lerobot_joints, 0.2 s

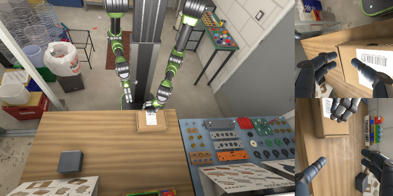R joints -7 -34 132 6 -90 2, 364 -168 990, 74 15 -66, 67 -2 74, 74, tips 0 -47 146, 12 45 147, -12 45 147. L joints -28 -1 98 -3 -90 -80, 419 -41 923, -8 -62 -78, 31 73 -61, 30, tips 0 24 145, 12 -23 147, -12 -23 147. Torso joints 767. Base. Camera 921 -222 1853, -54 18 -82, 14 98 12
{"right_j1.pos": -6.7, "right_j2.pos": -33.8, "right_j3.pos": 132.3, "right_j4.pos": 6.3, "right_j5.pos": -89.9, "right_j6.pos": 2.3, "right_grip.pos": 59, "right_thumb_x.pos": 0.0, "right_thumb_y.pos": -46.5, "right_thumb_z.pos": 145.8, "right_index_x.pos": 11.5, "right_index_y.pos": 44.9, "right_index_z.pos": 146.7, "right_middle_x.pos": -11.5, "right_middle_y.pos": 45.0, "right_middle_z.pos": 146.8, "left_j1.pos": -27.7, "left_j2.pos": -1.0, "left_j3.pos": 98.4, "left_j4.pos": -3.4, "left_j5.pos": -89.8, "left_j6.pos": -79.5, "left_grip.pos": 24, "left_thumb_x.pos": 0.0, "left_thumb_y.pos": 24.4, "left_thumb_z.pos": 145.3, "left_index_x.pos": 11.5, "left_index_y.pos": -22.9, "left_index_z.pos": 146.6, "left_middle_x.pos": -11.5, "left_middle_y.pos": -23.0, "left_middle_z.pos": 146.7, "t1.pos": 767.2, "forward.pos": 0.0, "left.pos": 0.0, "turn_left.pos": 0.0}

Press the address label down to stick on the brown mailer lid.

{"right_j1.pos": -6.7, "right_j2.pos": -33.8, "right_j3.pos": 132.3, "right_j4.pos": 6.3, "right_j5.pos": -89.9, "right_j6.pos": 2.3, "right_grip.pos": 59, "right_thumb_x.pos": 0.0, "right_thumb_y.pos": -46.8, "right_thumb_z.pos": 145.8, "right_index_x.pos": 11.5, "right_index_y.pos": 45.2, "right_index_z.pos": 146.7, "right_middle_x.pos": -11.5, "right_middle_y.pos": 45.4, "right_middle_z.pos": 146.8, "left_j1.pos": -27.6, "left_j2.pos": -1.0, "left_j3.pos": 98.4, "left_j4.pos": -3.3, "left_j5.pos": -89.8, "left_j6.pos": -79.6, "left_grip.pos": 24, "left_thumb_x.pos": 0.0, "left_thumb_y.pos": 24.3, "left_thumb_z.pos": 145.2, "left_index_x.pos": 11.5, "left_index_y.pos": -22.8, "left_index_z.pos": 146.2, "left_middle_x.pos": -11.5, "left_middle_y.pos": -23.0, "left_middle_z.pos": 146.4, "t1.pos": 767.2, "forward.pos": 0.0, "left.pos": 0.0, "turn_left.pos": 0.0}
